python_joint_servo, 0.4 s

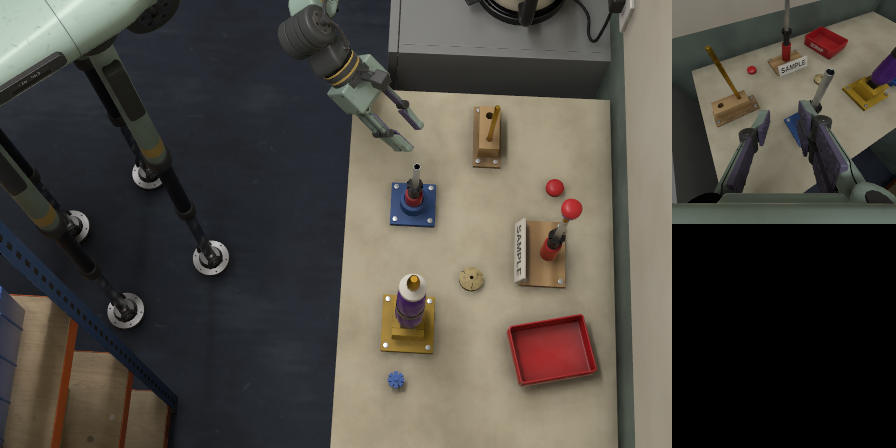R joints 1 89 67 130 120 84 -60, 448 -485 159, 28 -72 -64, -93 -37 0, 36. Torso joints 567. Base. Camera -29 -1035 1753, 17 29 -94, 81 -58 -3
arm.servo_j([0.017, 1.555, 1.162, 2.268, 2.087, 1.458, -1.039])
arm.gripper.move(0.036)
torso.move(0.567)
base.move(0.000, 0.000, 0.000)

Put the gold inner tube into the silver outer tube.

arm.servo_j([0.003, 1.580, 1.135, 2.062, 2.083, 1.451, -0.950])
arm.gripper.move(0.031)
torso.move(0.568)
